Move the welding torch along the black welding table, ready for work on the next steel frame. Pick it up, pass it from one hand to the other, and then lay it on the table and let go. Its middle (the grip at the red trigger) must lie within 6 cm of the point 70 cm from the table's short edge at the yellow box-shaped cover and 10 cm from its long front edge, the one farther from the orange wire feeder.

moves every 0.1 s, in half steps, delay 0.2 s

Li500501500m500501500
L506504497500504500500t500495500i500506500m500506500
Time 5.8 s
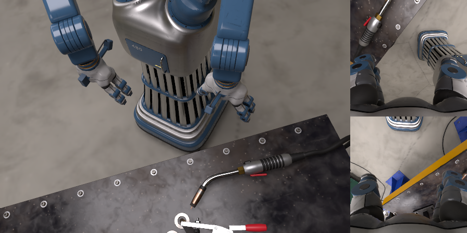C566 R433686357500600500586500450115t500428616i515570617m485570617e414604427 L516690342500600500414500550114t500572616i515429617m485429617e528592405

L519512490499508502500t500488500i500512500m500512500
L536526482499516502500t500488500i500511500m500511500
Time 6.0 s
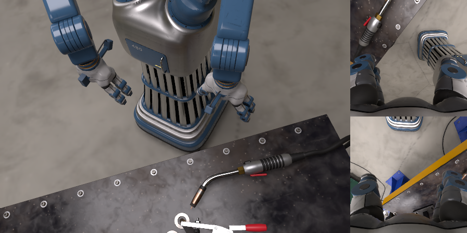C566 R433686357500600500586500450115t500428616i515570617m485570617e414604427 L517690341500600500414500551114t500572616i515430617m485430617e528592405

L551536472498524503500t500489499i500511499m500511499
L561544466498528503500t500490499i500511499m500511499
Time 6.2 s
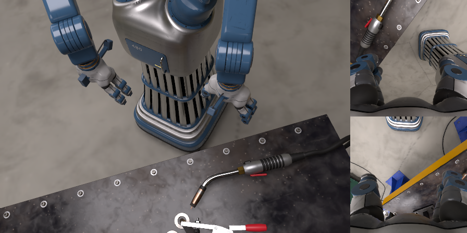C566 R433686357500600500586500450115t500428616i515570617m485570617e414604427 L519692340499600500416500554105t500565617i515438618m485438618e527592403

L565548464495530504500t500489500i500511500m500511500
L568548463495532504500t500488500i500512500m500512500
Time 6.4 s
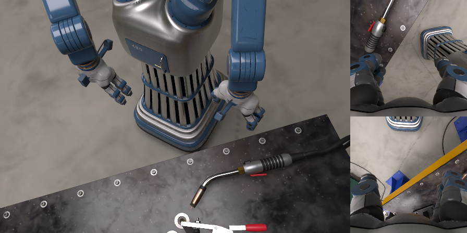C566 R433686357500600500586500450115t500428616i515570617m485570617e414604427 L525696336498600499422499563092t500559616i515443618m485443618e526593399

L569548464496534502500t500495500i500503500m500503500
L568548463495534504500t500495500i500505500m500505500
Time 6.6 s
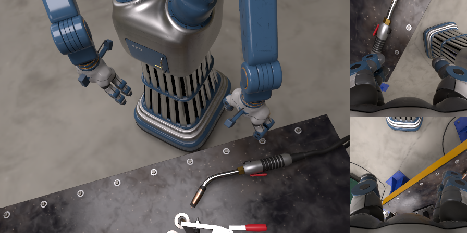C566 R433686357500600500586500450115t500428616i515570617m485570617e414604427 L533702332496600498430498571080t500553616i515450617m485450617e525596393

L568548463495532504500t500498500i500502500m500502500
L570548462496532502500t500495500i500505500m500505500
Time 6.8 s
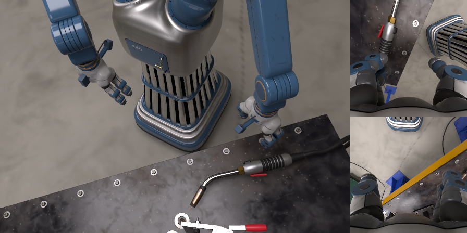C566 R433686357500600500586500450115t500428616i515570617m485570617e414604427 L540707328495600498440498580072t500548616i515453617m485453617e526601386

L568548463496532502500t500495500
L565548464497532505500t500488498i500510499m500510499
